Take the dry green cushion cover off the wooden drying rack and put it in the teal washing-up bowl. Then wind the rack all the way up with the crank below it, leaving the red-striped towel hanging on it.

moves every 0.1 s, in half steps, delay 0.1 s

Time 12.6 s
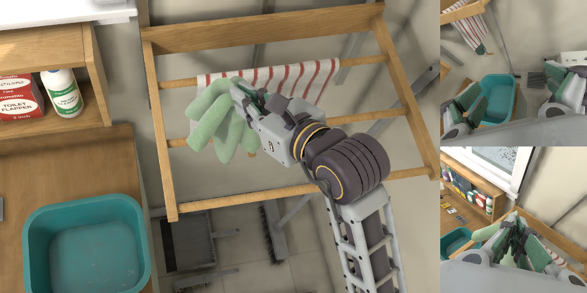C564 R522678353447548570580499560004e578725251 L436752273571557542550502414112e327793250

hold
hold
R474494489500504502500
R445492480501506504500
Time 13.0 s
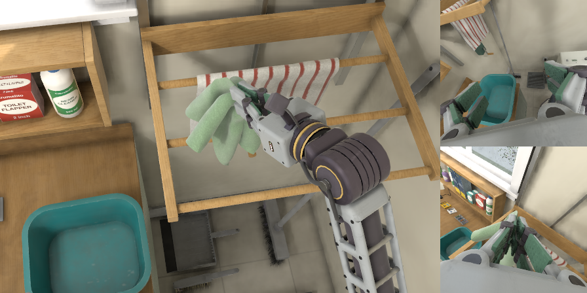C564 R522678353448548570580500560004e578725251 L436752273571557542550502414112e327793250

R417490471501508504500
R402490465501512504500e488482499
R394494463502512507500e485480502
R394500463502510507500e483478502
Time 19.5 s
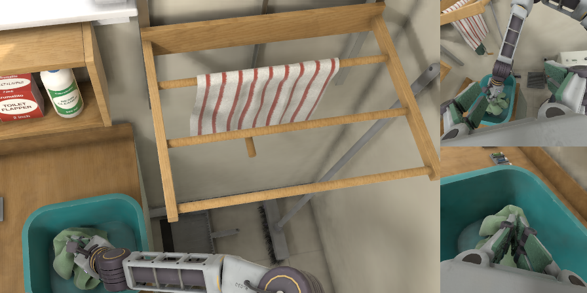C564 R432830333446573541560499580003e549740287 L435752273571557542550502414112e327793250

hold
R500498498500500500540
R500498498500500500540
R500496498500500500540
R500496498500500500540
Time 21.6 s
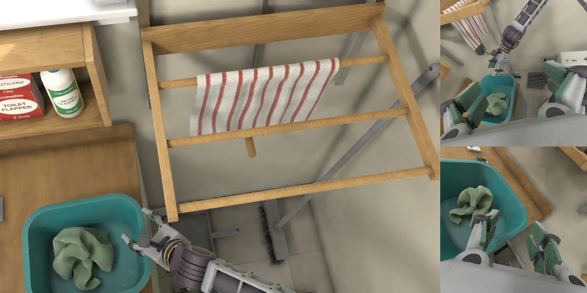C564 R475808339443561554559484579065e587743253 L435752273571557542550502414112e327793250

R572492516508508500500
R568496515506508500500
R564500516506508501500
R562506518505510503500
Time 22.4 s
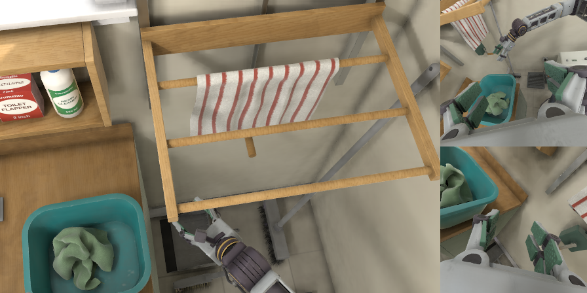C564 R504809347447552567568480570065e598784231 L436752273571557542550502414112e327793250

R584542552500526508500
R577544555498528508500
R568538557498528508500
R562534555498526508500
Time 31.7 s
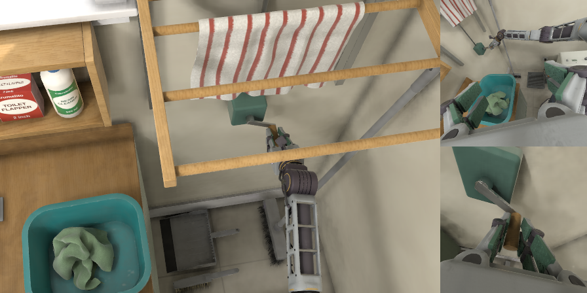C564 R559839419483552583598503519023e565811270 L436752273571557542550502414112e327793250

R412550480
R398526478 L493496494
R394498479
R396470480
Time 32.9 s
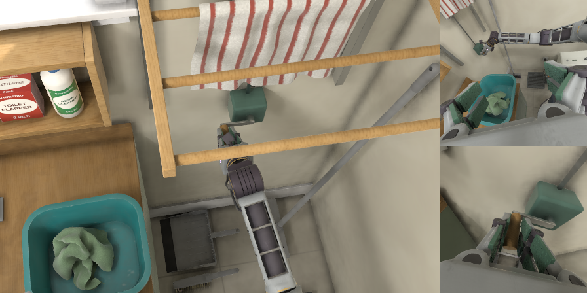C564 R524824412484557581598502518023e562815270 L436752274571557542550502414112e327793249

hold
hold
R515460506
R531440508
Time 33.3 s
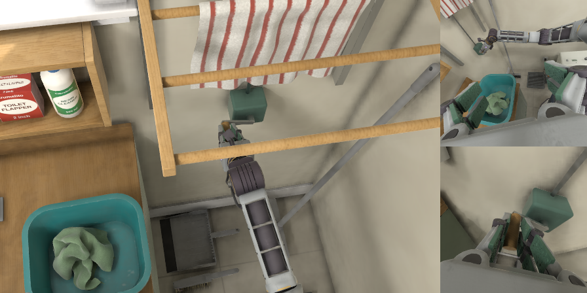C564 R524821412484557580598502518023e562814272 L435752273571557542550502414112e327793249

R557424512
R580430518
R602450522
R612476522
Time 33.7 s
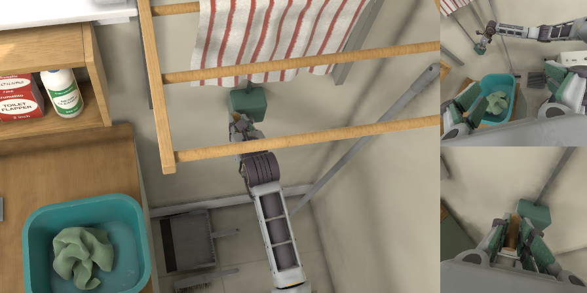C564 R532809414481556580598505520023e564809273 L434752273571557542550502414112e327793249

R616506521e506488501
R611534520
R599558517
R580568512
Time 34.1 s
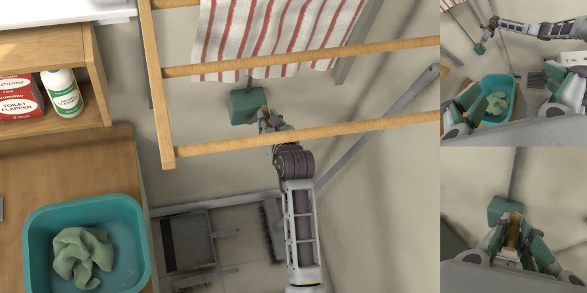C564 R552808418480554582598505520023e566805273 L435752273571557542550502414112e327793250

R562580508
R547592504 L500498500
R529600501 L502498500
R507606498
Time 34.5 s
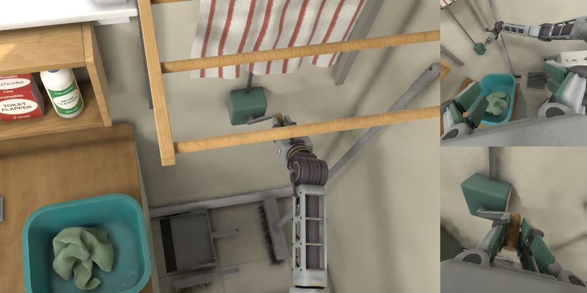C564 R563823420482553583598503519023e566807273 L435752273571557542550502414112e327793249

R485602492
R466596489
R446586484
R428570482e478536490
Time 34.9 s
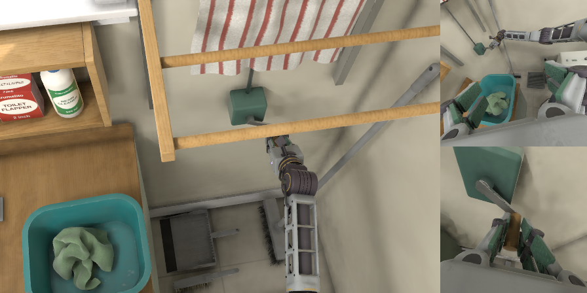C564 R559839419482552584598503519023e564813271 L436752273571557542550502414112e327793250

R412548480
R400526479
R396496478
R396470480
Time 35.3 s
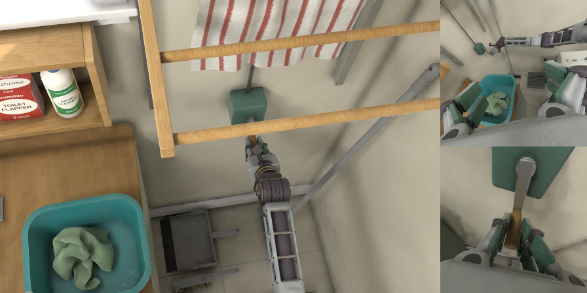C564 R543849416484555582598503518023e561819267 L436752274571557542550502414112e327793250

R407444483
R419428486
R441414489
R458408494
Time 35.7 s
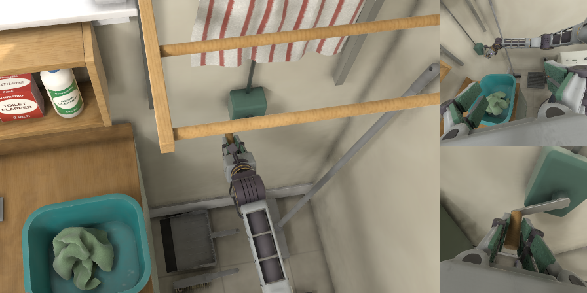C564 R527839413484556581598502518023e559821268 L435752274571557542550502414112e327793249

R480400497
R498396501
R519396507
R543402511
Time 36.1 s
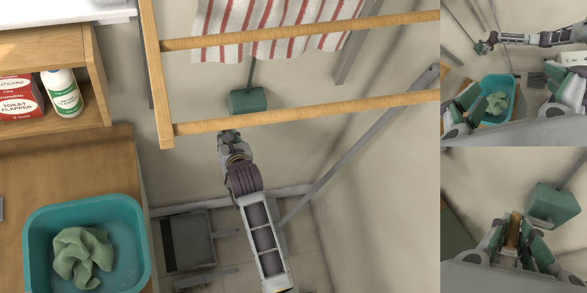C564 R524822412484557580598502519023e560817271 L435752274571557542550502414112e327793249

R564420514
R588430518e509472513
R602460520
R614486523
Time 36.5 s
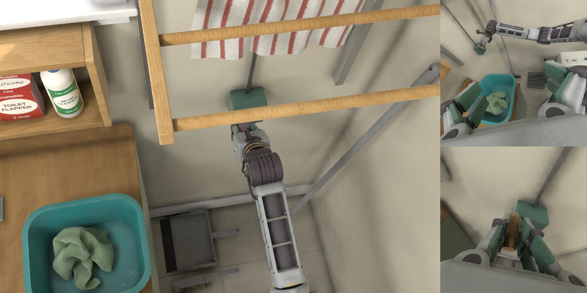C564 R534808414481556581598504520023e562811273 L435752273571557542550502414112e327793250

R616518521
R611544520
R595564516
R576574511 L500498500
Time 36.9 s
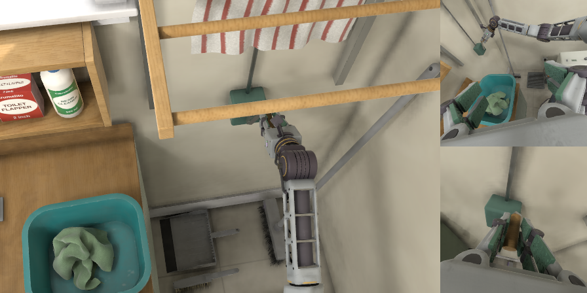C564 R554810418482554582598504520023e565807274 L435752273571557542550502414112e328793250

R556584506
R540596504 L499498498
R521604499
R501608496
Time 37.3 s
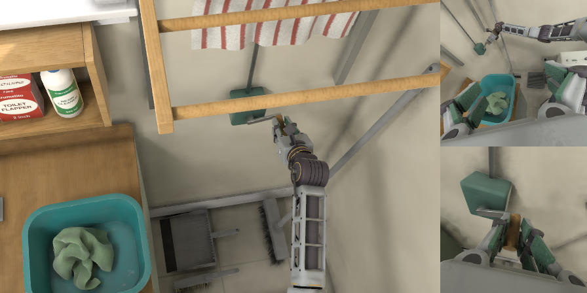C564 R563824420482552583598504519023e565809273 L435752273571557542550502414112e327793250

R478602490e477534494
R458594487
R438582484
R422564482
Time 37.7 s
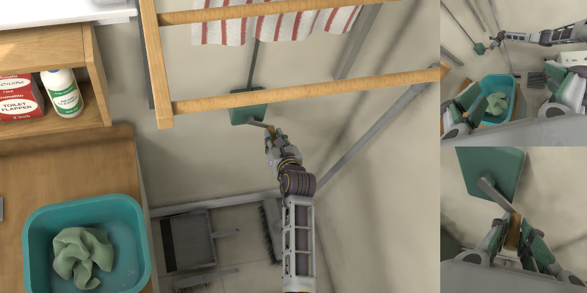C564 R558841419483552583598502519023e562815270 L436752274571557542550502414112e327793250

R410540479
R396518478
R398488480
R400464481
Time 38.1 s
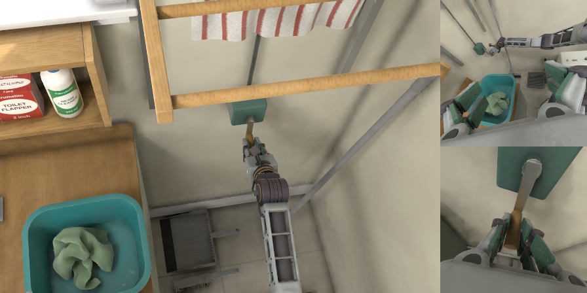C564 R541848416484555582598503518023e560821267 L436752274570557542550502414112e327793249

R415442485
R429426488e480504514
R449416491
R462406495
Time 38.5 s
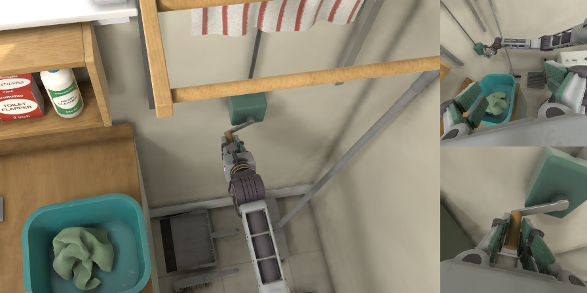C564 R527838413484556581598502518023e557823268 L435752274571557542550502414112e327793249

R484396498
R503398503
R527396509
R548408512
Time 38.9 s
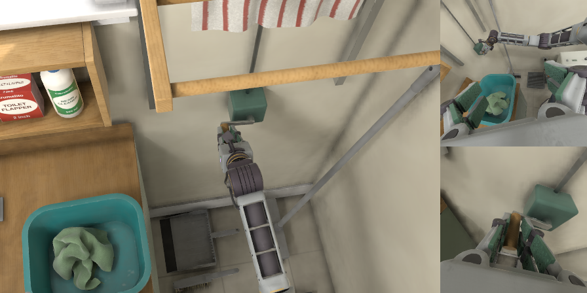C564 R524821412484557580598502519023e557819271 L435752274571557542550502414112e327793249

R572426516 L499498498
R596440520 L500498498
R610472522 L504498501
R622500525
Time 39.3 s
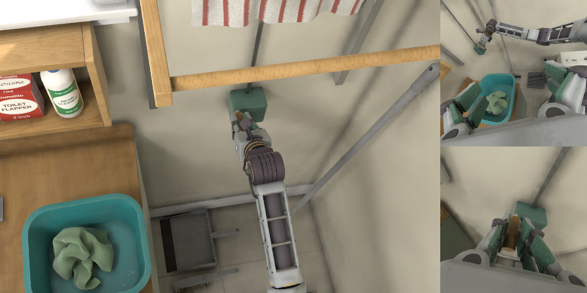C564 R535806414481555581598505520023e560812274 L434752273571556542550502414112e327793249

R616534521e506488501
R609558519
R587574516
R567584511
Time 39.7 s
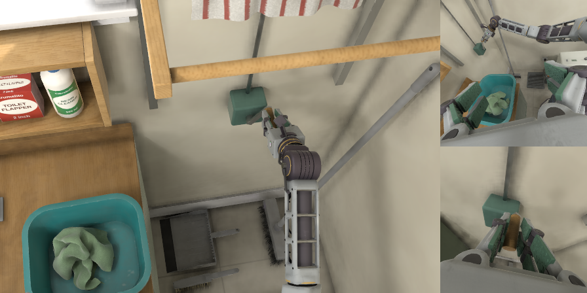C564 R556810418481554582598505520023e563808274 L435752273571557542550502414112e327793250

R546588506 L499498498
R534598503
R513604499
R495608497
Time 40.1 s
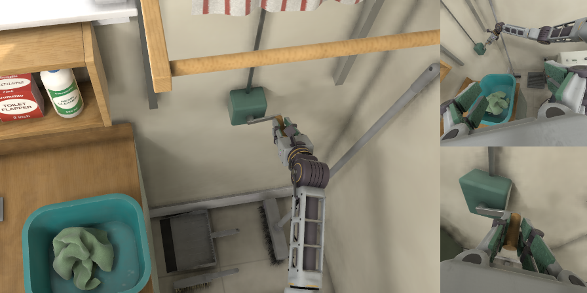C564 R563825420481553583598504520023e563811273 L435752273571557542550502414112e327793249

R479592493
R473576491
R479554493
hold
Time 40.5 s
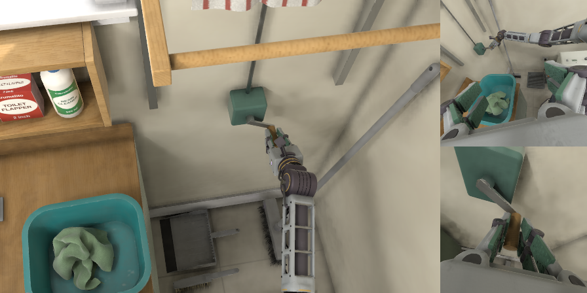C564 R559839419483552584598502519023e561816271 L435752273571557542550502414112e327793249

R495526495
hold
R493526494
R477540492e483514504
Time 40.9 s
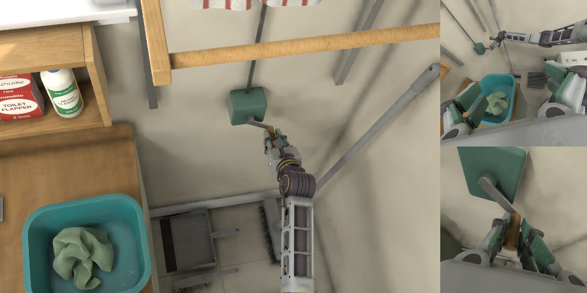C564 R559839419483552584598503519023e561817270 L435752273571557542550502414112e327793249

R457552489e478524498
R434554485e477528494
R418542481e479528493
R406522480e477526492
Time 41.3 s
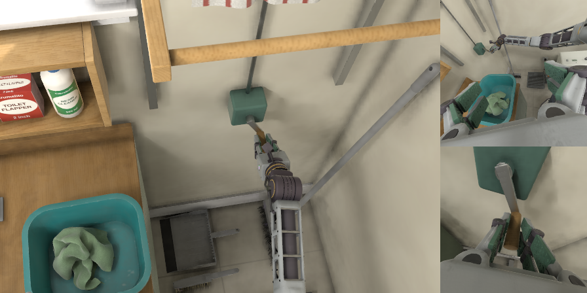C564 R550846417484554583598502517023e558821269 L436752274571557542550502414112e327793250

R406498480e476522498
R404472482
R413450484
R425428487
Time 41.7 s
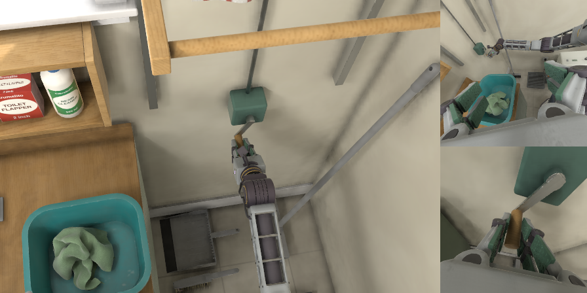C564 R533846414484555582598502518024e555826267 L436752274571557542550502414112e327793249

R441418489
R460410494
R476402498
R498400501
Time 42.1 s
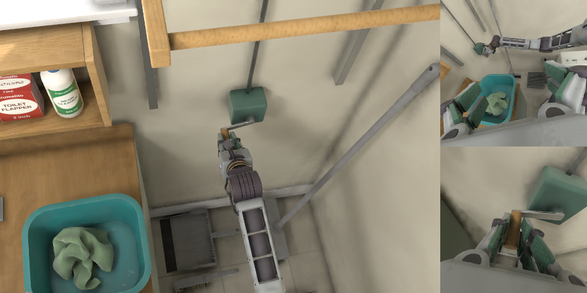C564 R524831412484557581598502518023e554824269 L436752274571557542550502414112e327793249

R519398507
R543404511 L498496493
R563420514
R584436517 L500498498
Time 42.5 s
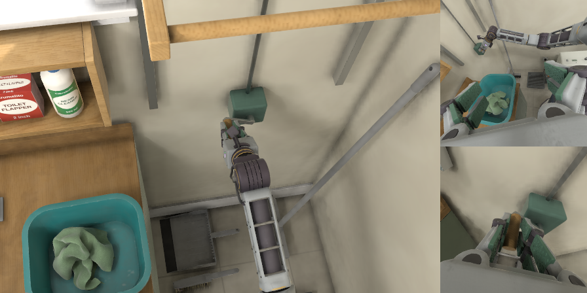C564 R527815413482557580598503520023e556818273 L435752273571557542551502414112e327793249

R602458520e514472512
R612486522e510476509
R614514521e513478505
R609542519e510486502
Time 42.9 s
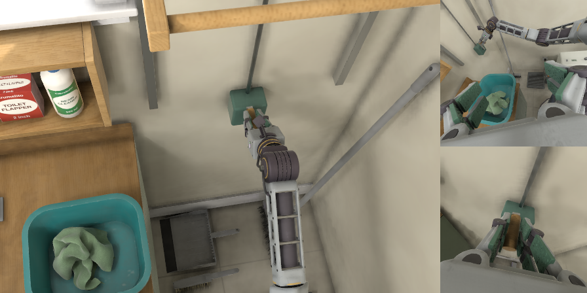C564 R543805416481554582598504520023e559812275 L434752273571556542550502414112e327793249

R595558516
R576574511
R560582507
R543596503 L502498500
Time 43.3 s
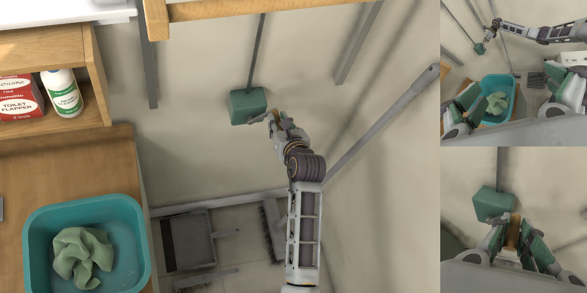C564 R560815419481553583598504520023e561810275 L435752273571557542550502414112e327793249

R527602501 L502498500
R505606495
R487602493
R470596488e477534492
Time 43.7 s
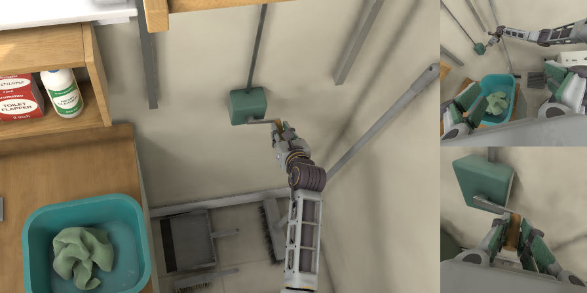C564 R562831420481552584598503520023e560814273 L435752273571557542550502414112e327793249

R460582486
R454564486
R452556486
R454542486
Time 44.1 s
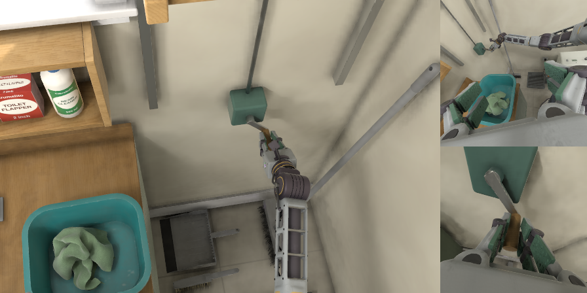C564 R555843419484552584598503517023e558820270 L436752274571557542550502414112e327793250

R456532485
R462524486
R466516489
R471512491
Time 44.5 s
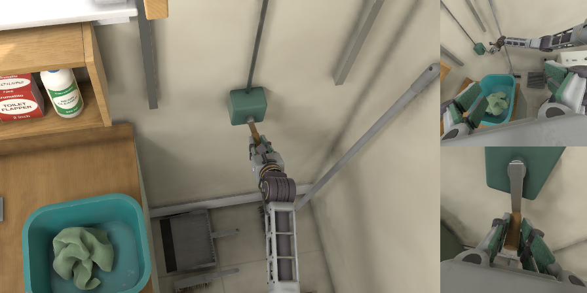C564 R548847417485554583598501517023e556823268 L436752274571557542550502414112e327793249

R469510490
R468508488
R468506490
R468502490
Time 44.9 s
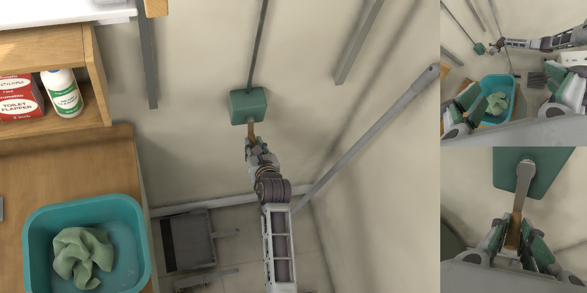C564 R545848417484554583598503517023e556824268 L436752274571557542550502414112e327793249

R469500490
R471496491
R466496489
hold
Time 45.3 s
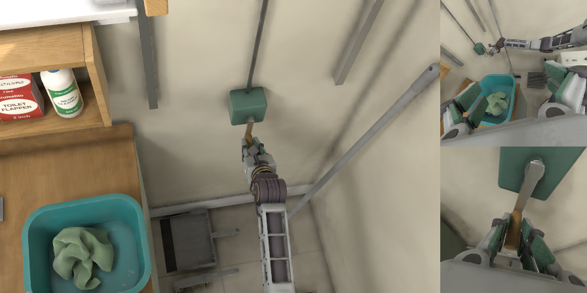C564 R543848416485554582599501517023e555825267 L436752274571557542550502414112e327793249

hold
R464496489
hold
R468496490498498500540
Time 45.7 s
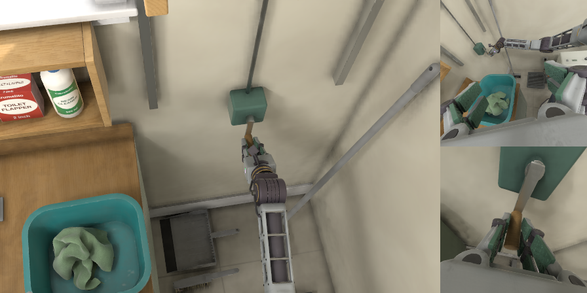C564 R543848416485554583599501517024e555825267 L436752274570557542550502414112e327793249

R483496494498498500540
R503496495498498500540
R523486481500500500536 L499498498
R529480460e526508471 L506498500
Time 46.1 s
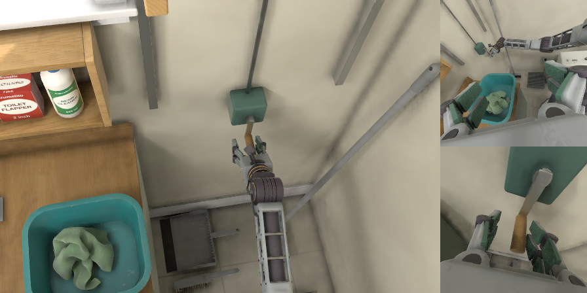C564 R541847416484555582598501518069e555825268 L434752273571557543551502414112e326793248

R526464438e539512454 L511498499
R523448425e547508446
R518442420
R510444422 L495496497
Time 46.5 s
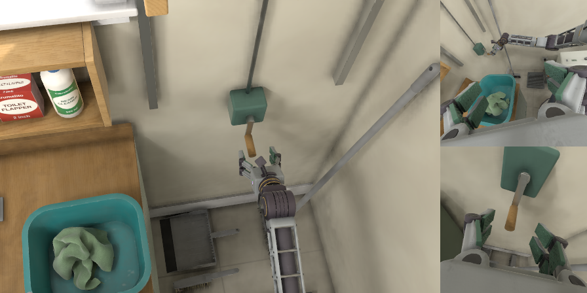C564 R547839402484555582598502518079e564827257 L436752273571557542550502413112e327793250

R502452436 L492498498
R504466453
R504482474
hold
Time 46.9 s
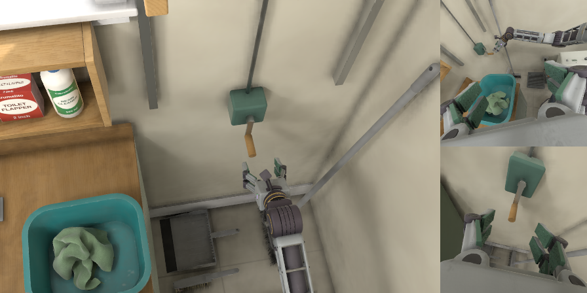C564 R548830390484555582598501518079e572826247 L435752273571557542550502414112e327793249

hold
hold
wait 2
R499494496
hold
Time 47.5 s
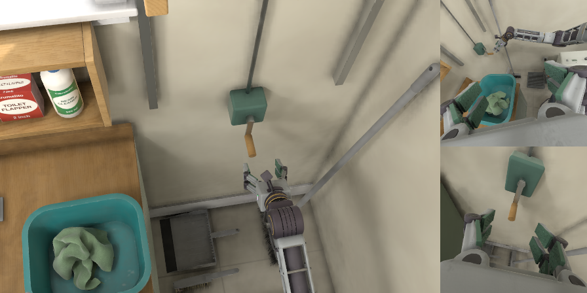C564 R549831390484555582598502518079e573826246 L435752273571557542550502414112e327793249

hold
hold
hold
hold
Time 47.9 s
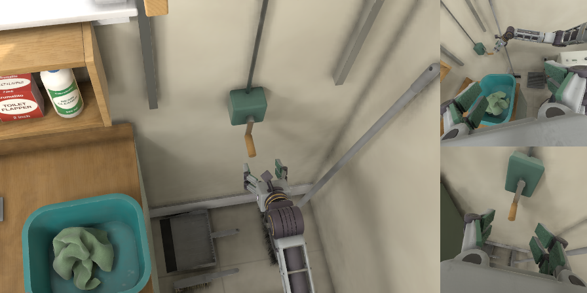C564 R549830389484555582598502518079e573826246 L435752273571557542550502414112e327793249

hold
hold
hold
hold
